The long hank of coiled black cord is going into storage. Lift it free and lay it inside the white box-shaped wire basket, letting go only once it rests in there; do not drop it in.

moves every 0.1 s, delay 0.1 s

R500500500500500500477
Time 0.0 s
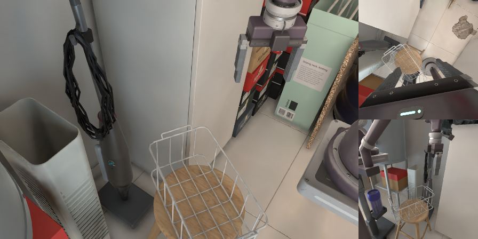C548 R552622395500600500600500505110e559498369

R495503501502498501500
R486507502504494502460
R474513504508489504460
R464517505511485505475
R455521506513481506500
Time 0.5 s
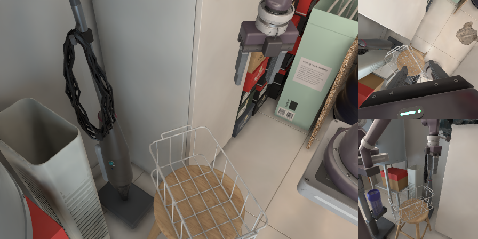C548 R546625396496600507599503515062e553499369

R450522508515478507500
R446522509516476508500
R444521509516475508500
R442521509515474508500e457537494
R442520509514474509500
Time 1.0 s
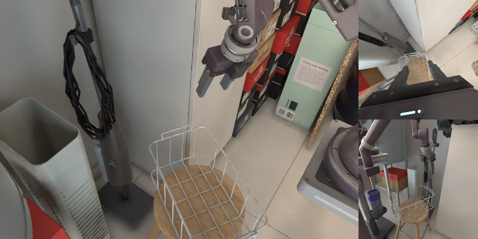C548 R521636399478594525585506552061e523513364

R441519510513473510500e472538498
R441518509512472510500e472541497
R439517509511470511500e476543498
R439516509510470512500e481545500
R441516509508471512500e488544505
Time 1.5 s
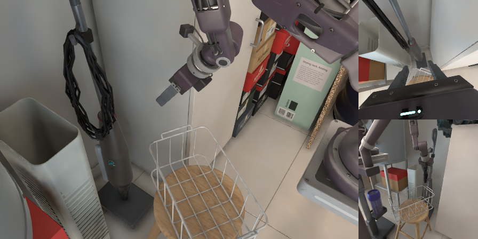C548 R492645403451583526552504585061e508531362

R445515509507472512500e497541512
R453512508506476511500
R463509507505481510500
R476506505503488507500
R489503503
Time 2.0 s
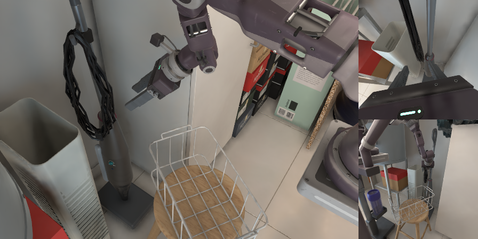C548 R469651406430571509513501599061e506549366

hold
R500499501500500501500
hold
hold
R490502503
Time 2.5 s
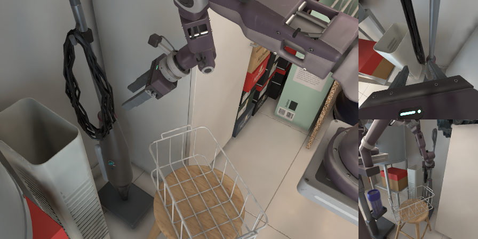C548 R467651407428569507511500599061e507552368

R480504505500499500500
R468505507500498500500
R462505509
R460505509
R463504507501500500500
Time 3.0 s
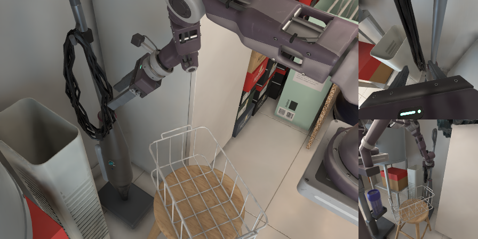C548 R455653410428569506509501600061e506556367

R468503505
R473502505501500500460
R480501504500500500460
R486501503500500500460
hold
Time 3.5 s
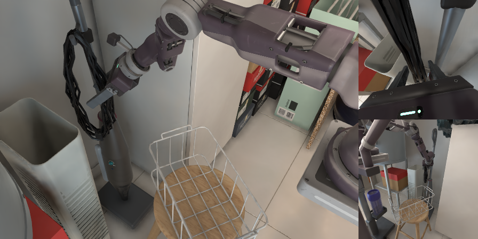C548 R442654412429570506508500600061e505563366

R497500501500501501460
R500500500500501501470
R500500500500500500500
hold
hold
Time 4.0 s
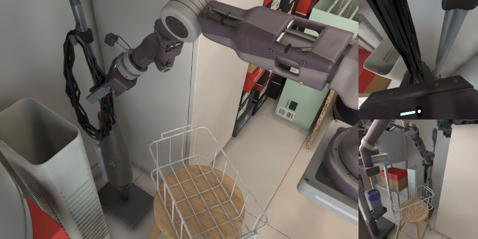C548 R440655412428570506508500600022e505564366

hold
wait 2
R500491500
R500482500
R499472499
R500468497
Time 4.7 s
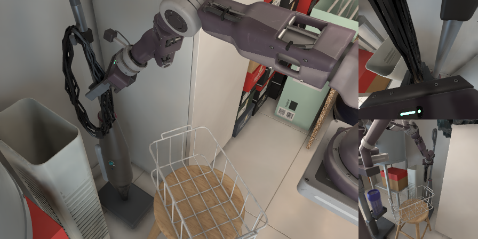C548 R441651412429570506508500600021e505561365

R499470490
R499476482
R498484473
R500490468
R508493468
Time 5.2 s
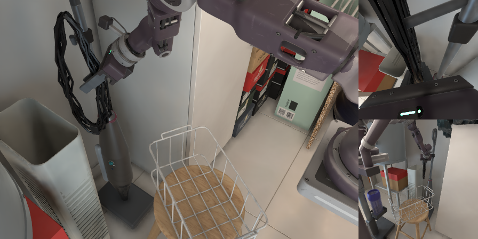C548 R440639404429570506509500600021e502547360

R519493471
R532492476498500501500
R543492478495500501500
R550494476490501501500
R554497473486501501500
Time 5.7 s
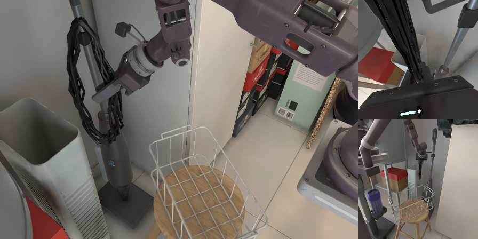C548 R454636392428569504509504600021e500537354

R555499471483501501500
R555501471482500500500
R555504470481500499500
R556506470480499499500
R556507472479499497500
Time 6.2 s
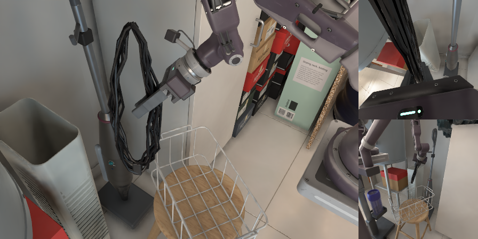C548 R480636378428568486511531595021e510533365

R554507475479498495500
R548507480481497492500
R542508484482497491500e518510517
R536509489483497488500
R530509493484497487500
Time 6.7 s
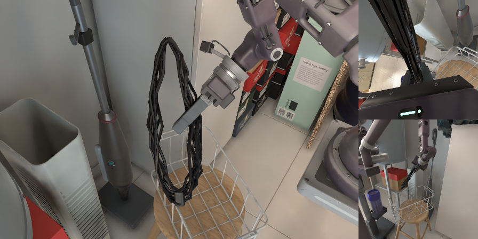C548 R503639368436567462513558581021e522536378

R524510498485497485500
R519511501487497484500
R515512504488498483500
R512513506489499483500
R509514508490499483500
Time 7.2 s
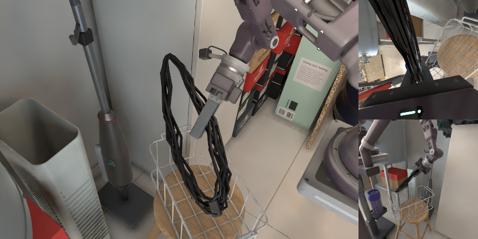C548 R513644368457570443526570566021e523542380

R507515509491499483500
R505513508493500485500
R504511506495500488500
R502506503497500493500
hold
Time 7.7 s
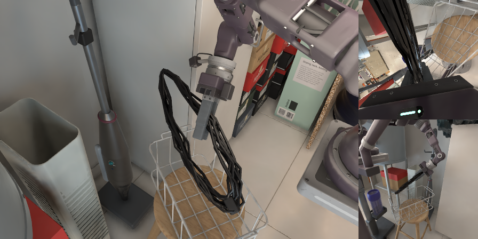C548 R516651371475571434543569558021e519552379

hold
hold
R499508499e499511500
R499519498e499520501
R499533496499500500500e501531502
R498542496e504537502
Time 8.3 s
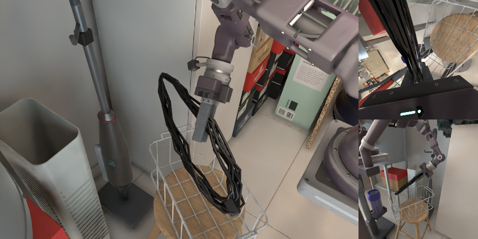C548 R515654371476571434544569558021e519556379

R498547495e506541501
R498547495e507542499
R498545494
R498542494500501500500
R497536493
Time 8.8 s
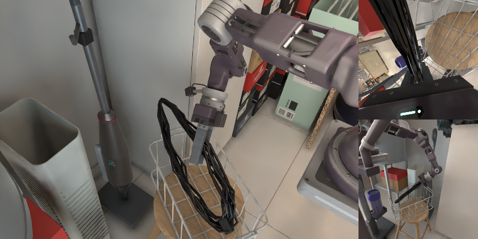C548 R515676368476570433544569557021e521576379

R497531493
R497526492
R497524492
R498519493
R498514495
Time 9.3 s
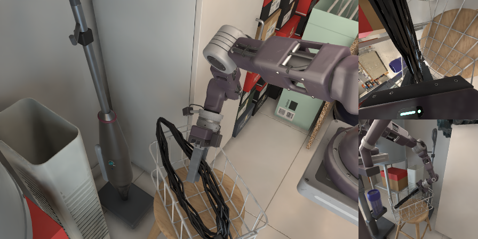C548 R513691365475571433544569557021e525590377

R499507498
R500503499
hold
R500499500
hold
